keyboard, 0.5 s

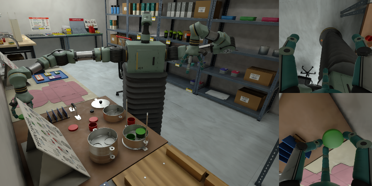R -660 578 855, 0 100 0, -85 0 52, 43, tips 0 -17 146, 51 29 147, -12 7 147. L 344 312 1049, 0 100 0, -44 0 -90, 142, tips 0 82 147, 71 -41 147, -71 -41 147. Base. Camera 1499, 2 43 90, 100 -4 0

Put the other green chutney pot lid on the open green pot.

R> d106 r31 s25 e11 x15
